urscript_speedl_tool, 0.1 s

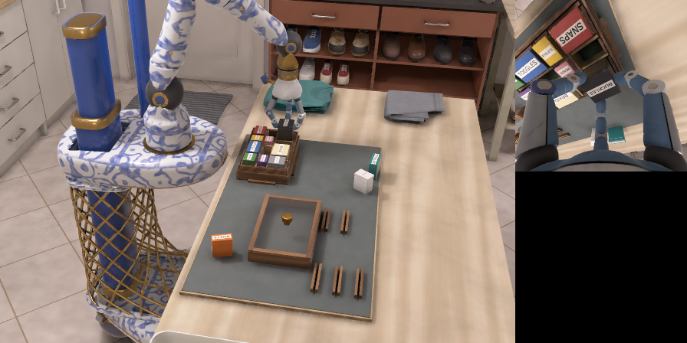R 90 931 1681, 0 100 -2, 95 1 31, 49, tips 0 -33 147, 26 15 146, -29 17 146. Base. Camera 1038, 0 55 83, 100 0 0

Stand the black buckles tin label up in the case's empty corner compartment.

speedl(in_tool([0.003, -0.001, 0.076, 0.00, 0.00, 0.00]), a=5)
rq_move(194)
set_thumb([0.000, 0.000, 0.000])
set_index([0.000, 0.000, 0.000])
set_middle([0.000, 0.000, 0.000])
set_base([0.000, 0.000, 0.00])
